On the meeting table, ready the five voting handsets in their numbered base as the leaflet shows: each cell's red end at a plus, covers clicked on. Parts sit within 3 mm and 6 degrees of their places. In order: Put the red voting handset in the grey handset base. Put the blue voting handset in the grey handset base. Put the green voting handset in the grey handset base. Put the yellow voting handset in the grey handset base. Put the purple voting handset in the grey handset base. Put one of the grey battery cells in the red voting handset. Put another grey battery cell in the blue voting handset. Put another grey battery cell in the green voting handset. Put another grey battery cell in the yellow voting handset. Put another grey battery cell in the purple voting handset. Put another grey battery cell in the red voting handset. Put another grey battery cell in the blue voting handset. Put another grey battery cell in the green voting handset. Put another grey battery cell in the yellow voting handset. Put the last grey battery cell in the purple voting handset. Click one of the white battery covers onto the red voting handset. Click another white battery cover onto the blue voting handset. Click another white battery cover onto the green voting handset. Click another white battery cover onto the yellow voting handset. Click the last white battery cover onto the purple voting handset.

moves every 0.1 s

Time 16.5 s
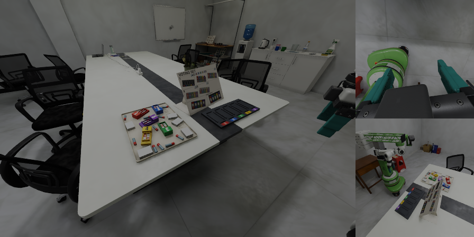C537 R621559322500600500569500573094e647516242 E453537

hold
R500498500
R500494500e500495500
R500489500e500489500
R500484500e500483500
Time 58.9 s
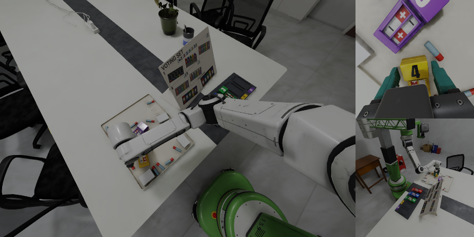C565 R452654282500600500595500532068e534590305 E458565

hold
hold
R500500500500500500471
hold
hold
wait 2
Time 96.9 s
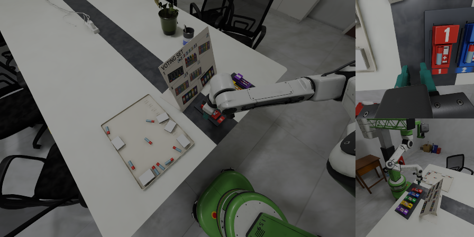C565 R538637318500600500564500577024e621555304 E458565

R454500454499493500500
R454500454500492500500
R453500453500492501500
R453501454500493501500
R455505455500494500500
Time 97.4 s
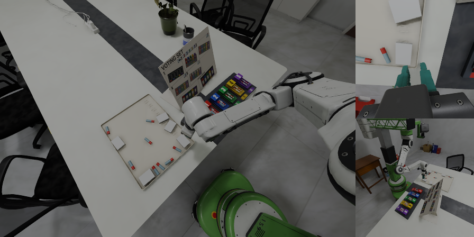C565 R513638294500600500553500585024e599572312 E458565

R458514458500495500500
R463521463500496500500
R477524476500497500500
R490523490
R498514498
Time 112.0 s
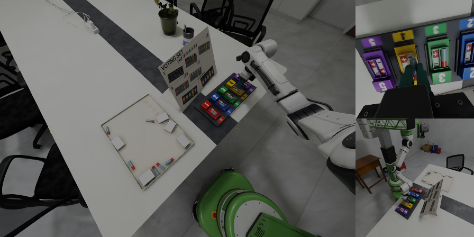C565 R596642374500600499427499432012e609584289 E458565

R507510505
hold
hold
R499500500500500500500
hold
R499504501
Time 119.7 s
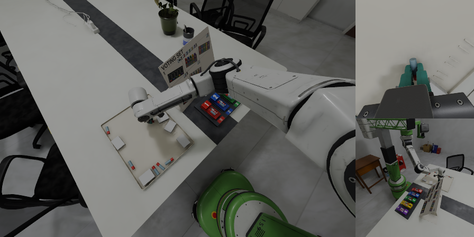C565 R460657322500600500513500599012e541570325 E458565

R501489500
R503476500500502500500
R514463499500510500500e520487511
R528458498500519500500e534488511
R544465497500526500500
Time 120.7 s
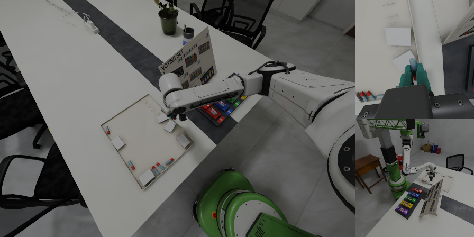C565 R498637320500600500580500560012e584572320 E458565

R563501513500545500500e558510461
R561500519500545500500
R561501524499546499500
R559501527499547499500
R557500530500548500500
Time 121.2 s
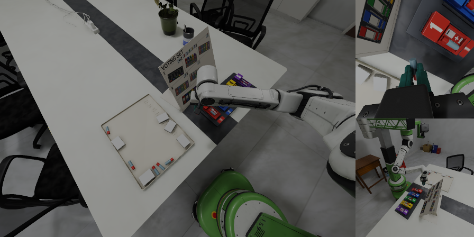C565 R530637331500600499598500480012e609577298 E458565

R556500532500548500500e520507467
R555500534500548499500e513507474
R554500536500547499500e506508480
R552500537500547500500e501508485
R552499538501546500500e498506492
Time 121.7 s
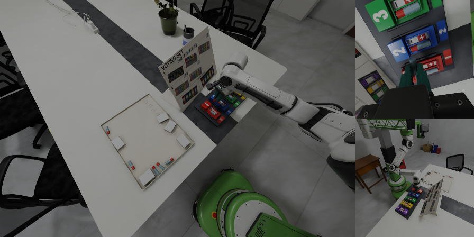C565 R560637349499600499546500411012e615581284 E458565

R551499538501544499500e496504499
R551500538500543499500e495501506
R551500539500541499500e495498512
R551500539501539499500e496494517
R550500539501536499500e496489521
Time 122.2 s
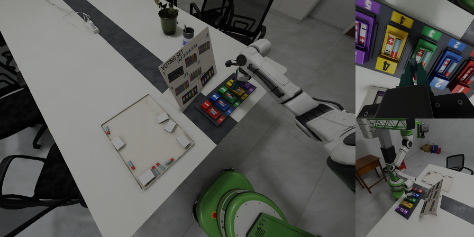C565 R585638368500600499476499403012e613581288 E458565

R550500540501534500500e495485525
R548504539501530500500e494483529
R544508535501525499500e491482530
R531512525501515499500e490487524
R516514515
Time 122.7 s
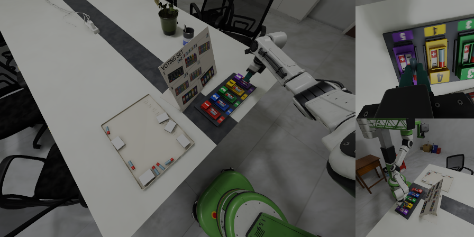C565 R611641387499600499427499432012e609572303 E458565

R505510507501500499500
hold
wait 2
R500500500
hold
hold
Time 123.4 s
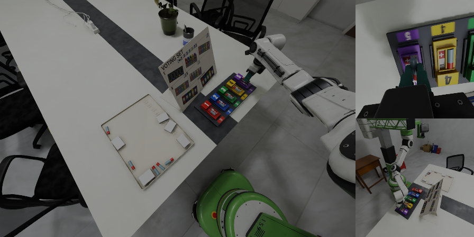C565 R613644389500600500427500432012e608572304 E458565

R499500500
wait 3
R500504500
R499509500
R499511499
R500510499
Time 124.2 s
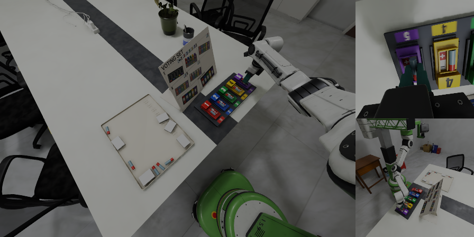C565 R612647389500600500427500432012e606573305 E458565

R500508500
R500507500
hold
hold
hold
hold
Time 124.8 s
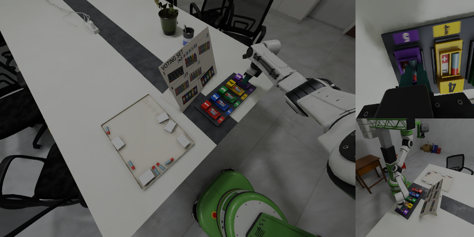C565 R612650389500600500427500432012e605574305 E458565

R500500500500501500511
hold
hold
hold
hold
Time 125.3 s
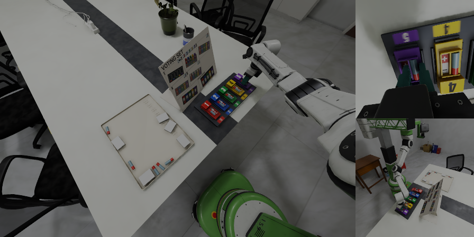C565 R612650389500600500426500432023e605574305 E458565

hold
hold
hold
R499489499
R495478496500499500500e512498491
R483472487501494500500e516504481
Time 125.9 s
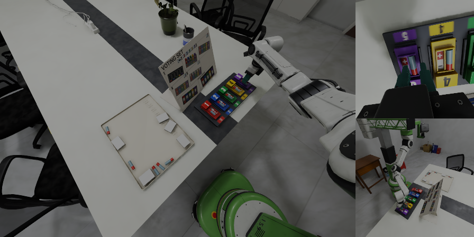C565 R611644388500600500427500431023e607573304 E458565

R468474476501488499500e514513472
R457482468501483499500e509519469
R452491464500480499500e504520470
R450497462500478499500e500519473
R449499462501477500500e498518475
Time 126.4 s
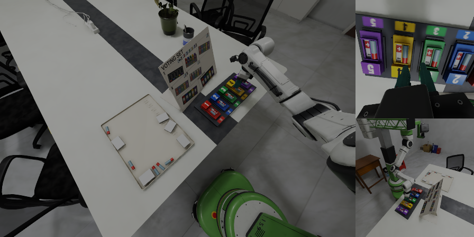C565 R587637370502600503455504411023e612582288 E458565

R449501462501475500500e497515477
R449501462501474500500e497512481
R449501463501473500500e498509485
R449501463502471500500e499507489
R449500462502470500500e499504493
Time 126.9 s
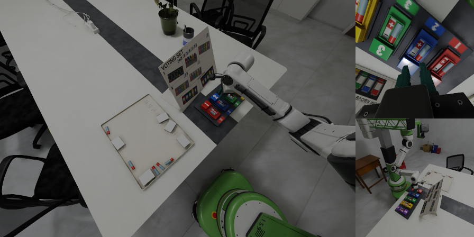C565 R560637350500600508503508400023e611588278 E458565

R449500462502470500500e499502497
R449500463502470500500e498500503
R448500463501469501500e497499507
R449500462501469502500e495499511
R449500462502469502500e492499515
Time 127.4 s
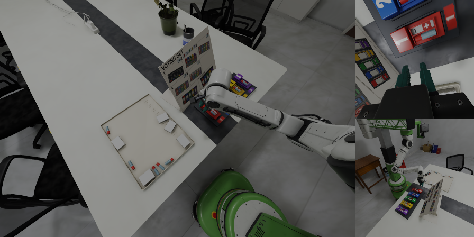C565 R533637330494599510556512418023e610588280 E458565

R449500462502469502500
R449499462501468502500
R449500461501469502500
R449500462501469502500
R449500461501469502500e468504525
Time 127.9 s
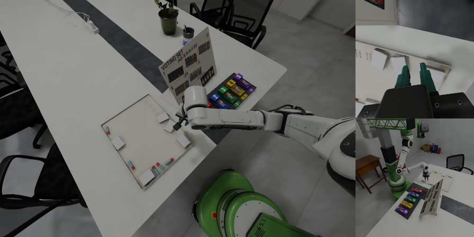C565 R505637310486599506592516463023e599590291 E458565

R449499461500470503500e464504524
R449499461500471503500
R449499462500472503500
R450500461500473503500
R450500461499473502500
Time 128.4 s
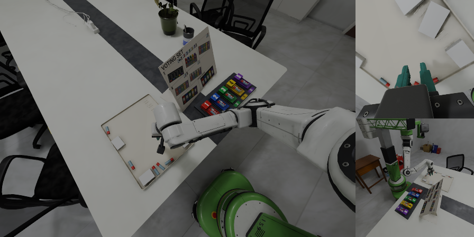C565 R481637291481598498598520509023e576593301 E458565

R450499461499474502500e446503509
R450500461499476503500e445500507
R451502461499478503500e445498503
R452505462499479502500e445497500
R456514466499481502500e450496496
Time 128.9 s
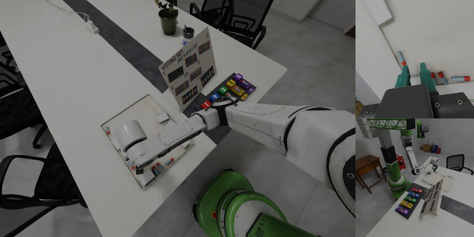C565 R452639268481597487582523553023e546593304 E458565

R462522472499484502500e460497493
R476525483500491502500e477500492
R490522494500497501500
R498513500
hold
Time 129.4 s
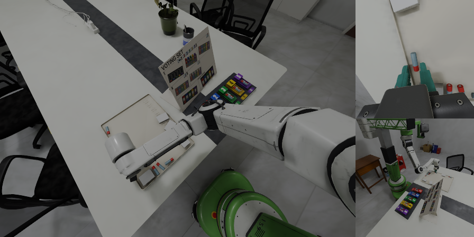C565 R444649262482597484574524562023e534593300 E458565

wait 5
R500500501
hold
hold
hold
R499504499
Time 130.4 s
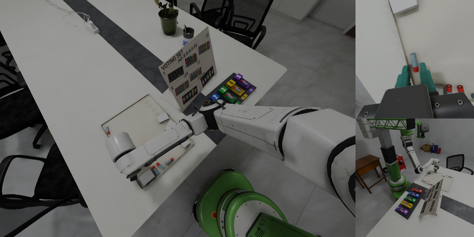C565 R444649262482597484575524562023e535593300 E458565

R498510498500499500500
R498513497
R498513497
R498511497
R498509498
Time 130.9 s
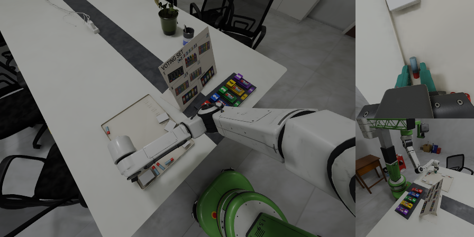C565 R442656261482597484574524563023e534595298 E458565

R499505499
hold
hold
R500499500500499500477
hold
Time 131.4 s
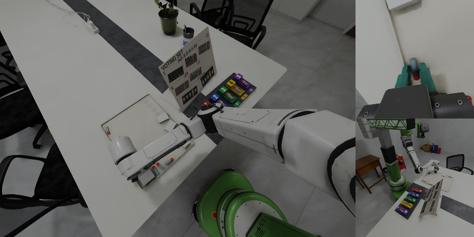C565 R442657261482597484574524563023e534595298 E458565

hold
hold
hold
hold
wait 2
R501488500
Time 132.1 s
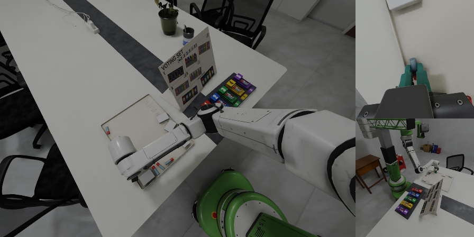C565 R442657261482597484573524563012e533595298 E458565

R503475502e502494509
R512463509e510492516
R525458517e522492520
R539465526500500500500e538493520
R548479532e551492519
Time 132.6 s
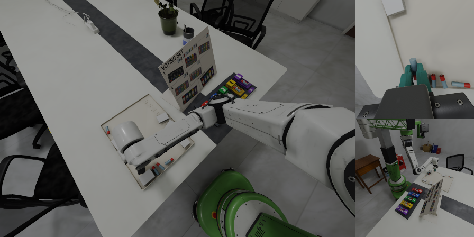C565 R455638269481597484573525563012e543592306 E458565

R553491536e558490517
R555497537500499499500e561487514
R556499537e562483511
R556500537500499499500e562479508
R556501537e561475504
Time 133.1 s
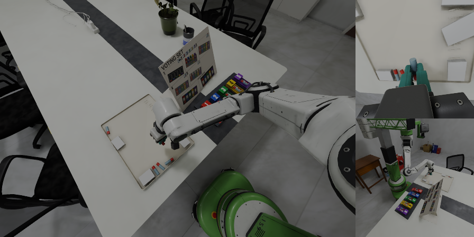C565 R484637289481597484573525564012e576584312 E458565

R556501537
R556500536499499499500
R555500537
R554500537500499500500
R555500537
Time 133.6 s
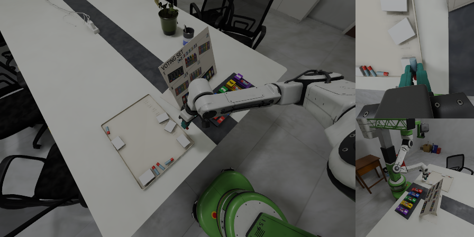C565 R513637308481597484572525565012e606569309 E458565

R555500536
R555500537500499499500
R554500537
R554501537
R553504536
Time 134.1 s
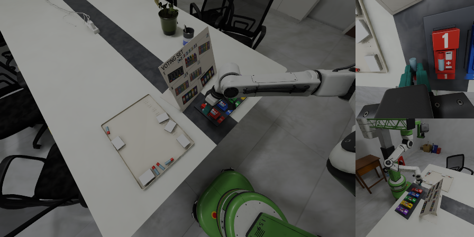C565 R542638328482597483571524566012e624553302 E458565

R548508533e514482492
R534512523
R519515512
R507511505
hold
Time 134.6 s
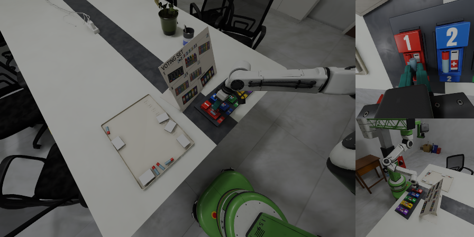C565 R555644337482597483571524566012e627550299 E458565

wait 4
R500500499
hold
hold
hold
R500504499
R500509499500499500500
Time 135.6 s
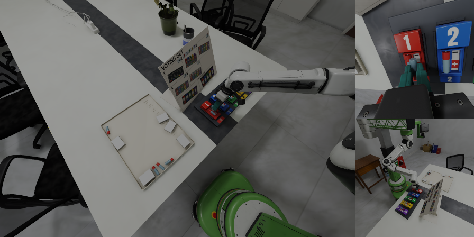C565 R555644336482597483571524566012e627550299 E458565

R500511500
R500510501
R500508500
R500506500
hold
